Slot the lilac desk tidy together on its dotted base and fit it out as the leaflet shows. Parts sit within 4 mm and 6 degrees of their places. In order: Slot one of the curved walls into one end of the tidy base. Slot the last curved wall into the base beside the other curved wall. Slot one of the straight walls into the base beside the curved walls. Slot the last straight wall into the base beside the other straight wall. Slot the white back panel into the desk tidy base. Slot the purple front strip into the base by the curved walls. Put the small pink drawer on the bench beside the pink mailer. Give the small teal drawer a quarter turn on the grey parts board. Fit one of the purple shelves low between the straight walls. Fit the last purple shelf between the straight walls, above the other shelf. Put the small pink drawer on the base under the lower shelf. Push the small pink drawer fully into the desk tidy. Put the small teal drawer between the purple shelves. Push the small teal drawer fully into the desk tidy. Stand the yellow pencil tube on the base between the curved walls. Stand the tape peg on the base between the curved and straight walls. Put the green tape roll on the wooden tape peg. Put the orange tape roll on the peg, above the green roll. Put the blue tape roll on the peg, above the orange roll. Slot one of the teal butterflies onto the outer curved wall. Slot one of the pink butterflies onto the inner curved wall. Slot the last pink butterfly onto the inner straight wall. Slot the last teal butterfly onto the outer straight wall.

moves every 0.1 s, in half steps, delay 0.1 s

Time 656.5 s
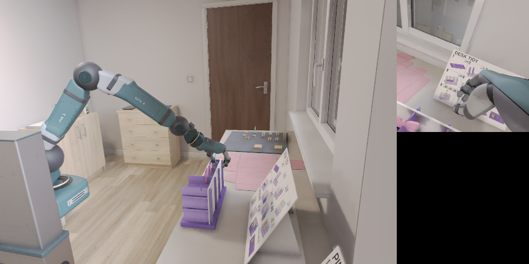C516 R519606509519592534595492468016t515531624i521562625m504563625e405512489

R588540479503508500500
R574566482503506500500
R548588488
R523596492501502498500
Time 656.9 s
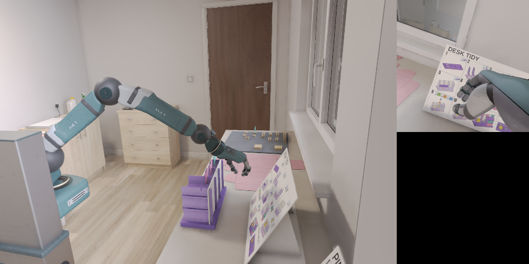C516 R535614506519592535593494464016t515531624i521562625m504563625e421526489

R506584495
R500564497
R498534499
hold
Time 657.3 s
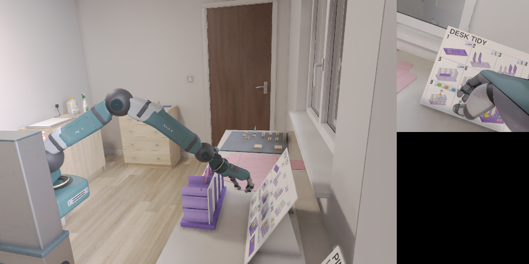C516 R538633505520591535593494463016t515531624i521562625m504563625e429536489

hold
hold
hold
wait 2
B504500500
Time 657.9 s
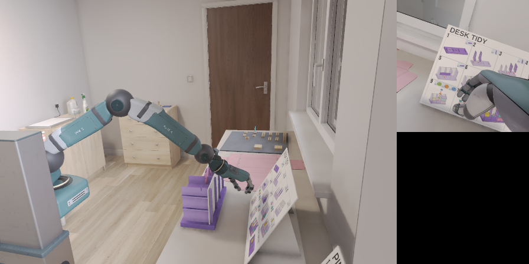C516 R538634505520591535593494463016t515531624i521562625m504563625e429536489

B508500500
B513500501
B517500501
B521500501
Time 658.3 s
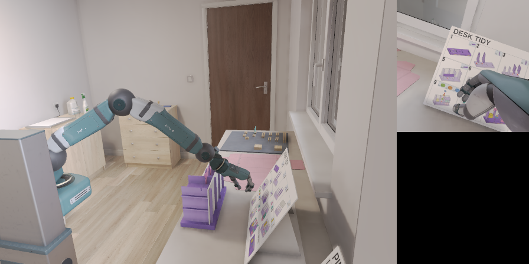C516 R539633509520591535593494463016t515531624i521562625m504563625e430536492

B525500501
B529500502
B533500502
B538500502
